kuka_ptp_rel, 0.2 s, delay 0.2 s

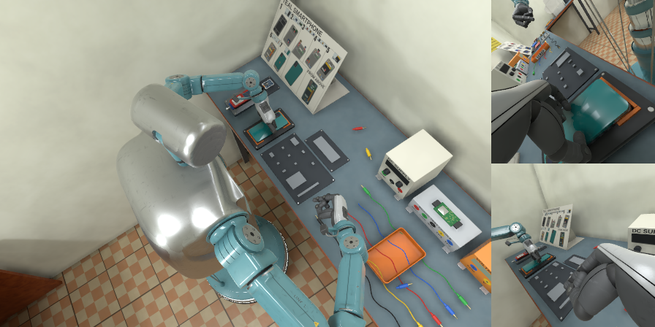R joints 41 82 -65 124 138 -26 -15, 331 -182 168, -34 74 -57, 91 42 0, 0, tips 21 45 81, 17 48 125, 6 43 74. L joints 33 51 -43 95 89 -68 -69, 405 239 16, 1 -1 -100, 0 100 -1, 27, tips 16 -18 106, 17 -76 106, 6 -44 74. Torso joints 330. Base. Camera 98 -472 1224, 10 46 -88, 84 -52 -17

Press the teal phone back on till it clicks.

R: PTP_REL {A1 -0.14, A2 0.22, A3 0.04, A4 0.22, A5 0.25, A6 0.13, A7 -0.31}
L: PTP_REL {A1 0.19, A2 0.76, A3 0.35, A4 1.44, A5 0.23, A6 -0.42, A7 1.07}
L: GRIP(28.5)
